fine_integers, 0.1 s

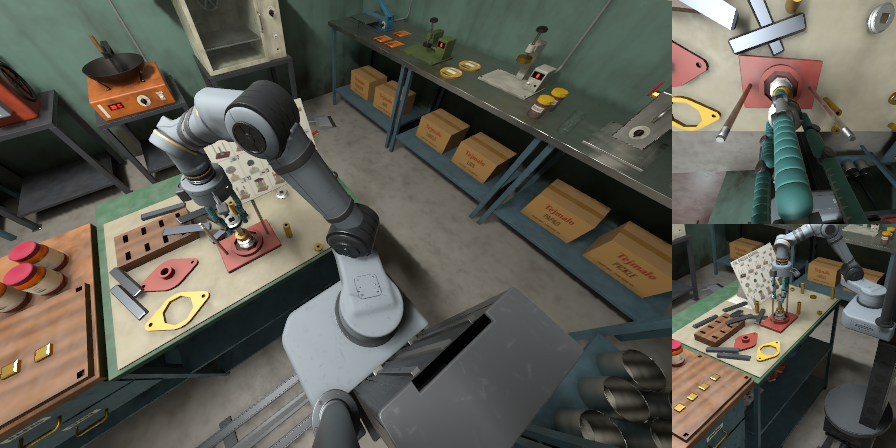R 505 177 168, 0 0 -100, 72 -69 0, 50. Base. Camera -1 130 749, 46 -31 -83, -56 -83 0
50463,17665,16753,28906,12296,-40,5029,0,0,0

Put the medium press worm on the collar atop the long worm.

50408,17582,16353,28921,12294,-28,4197,-1,17,0
